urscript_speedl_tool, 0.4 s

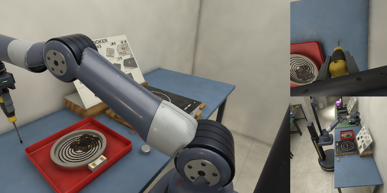R -479 314 542, 0 100 0, -87 0 50, 32. Base. Camera 466, 0 45 89, 100 0 0

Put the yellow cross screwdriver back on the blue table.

speedl(in_tool([-0.140, -0.001, 0.029, 0.00, 0.00, 0.00]), a=5)
rq_move(189)
set_base([0.000, 0.000, 0.000])
